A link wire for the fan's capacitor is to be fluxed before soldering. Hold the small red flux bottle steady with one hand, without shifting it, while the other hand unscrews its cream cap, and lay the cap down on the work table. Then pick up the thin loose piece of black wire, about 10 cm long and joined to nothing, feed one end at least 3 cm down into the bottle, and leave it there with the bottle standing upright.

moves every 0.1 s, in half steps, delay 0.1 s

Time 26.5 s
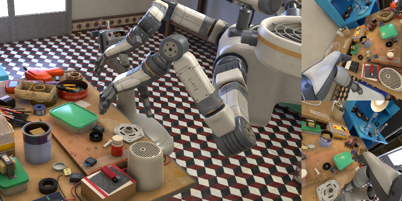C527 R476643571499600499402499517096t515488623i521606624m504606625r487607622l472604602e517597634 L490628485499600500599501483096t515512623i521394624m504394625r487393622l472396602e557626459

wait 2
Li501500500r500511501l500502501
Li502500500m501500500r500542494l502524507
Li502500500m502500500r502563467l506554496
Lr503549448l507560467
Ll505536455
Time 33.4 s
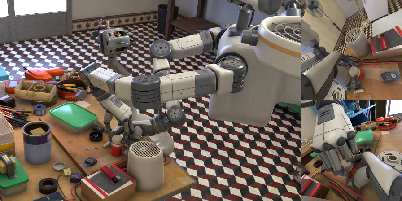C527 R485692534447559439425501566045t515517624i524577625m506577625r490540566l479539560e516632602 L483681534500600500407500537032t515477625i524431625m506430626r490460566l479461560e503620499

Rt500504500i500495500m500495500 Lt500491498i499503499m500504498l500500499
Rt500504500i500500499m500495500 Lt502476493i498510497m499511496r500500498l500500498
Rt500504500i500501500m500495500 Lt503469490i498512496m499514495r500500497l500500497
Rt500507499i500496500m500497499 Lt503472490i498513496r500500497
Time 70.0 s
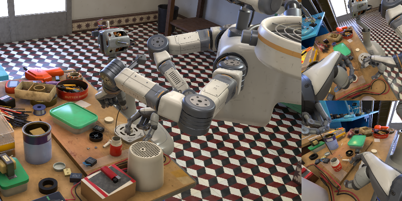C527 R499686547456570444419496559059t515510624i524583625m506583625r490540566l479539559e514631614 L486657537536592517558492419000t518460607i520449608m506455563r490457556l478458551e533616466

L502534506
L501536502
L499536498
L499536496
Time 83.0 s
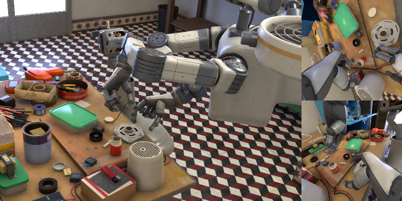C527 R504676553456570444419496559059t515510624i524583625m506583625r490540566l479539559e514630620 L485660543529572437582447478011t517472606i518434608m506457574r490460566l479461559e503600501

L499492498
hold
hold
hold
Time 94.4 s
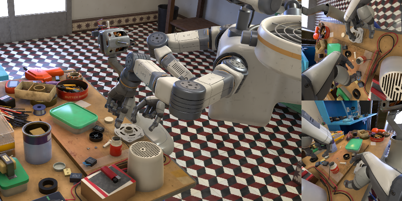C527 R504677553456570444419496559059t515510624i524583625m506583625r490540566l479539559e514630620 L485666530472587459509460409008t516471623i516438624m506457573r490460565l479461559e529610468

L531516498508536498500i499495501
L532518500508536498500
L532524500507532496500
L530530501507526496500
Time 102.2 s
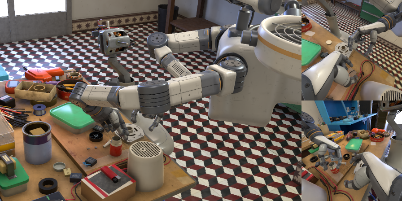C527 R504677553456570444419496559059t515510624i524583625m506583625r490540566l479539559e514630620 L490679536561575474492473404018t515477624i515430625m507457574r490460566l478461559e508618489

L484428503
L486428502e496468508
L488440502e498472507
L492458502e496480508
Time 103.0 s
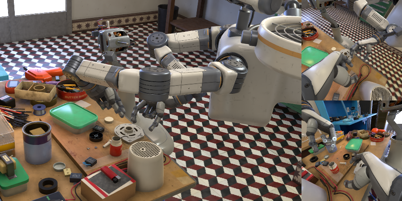C527 R504677553456570444419496559059t515510624i524583625m506583625r490540566l479539559e514630620 L486659537561575474493473404018t515477624i515430625m507457574r490460566l478461559e507609490

hold
hold
hold
hold
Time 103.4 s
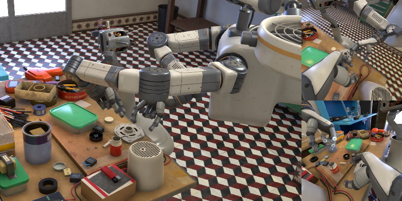C527 R504677553456570444419496559059t515510624i524583625m506583625r490540566l479539559e514630620 L486659537561575474492473404018t515477624i515430625m507457574r490460566l478461559e507609491

hold
hold
hold
hold
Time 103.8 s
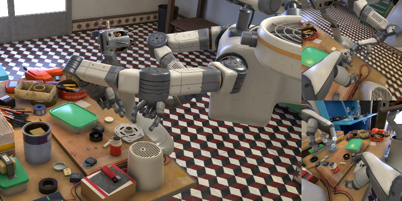C527 R504677553456570444419496559059t515510624i524583625m506583625r490540566l479539559e514630620 L486659537561575474492473404018t515477624i515430625m507457574r490460566l478461559e507609491

done
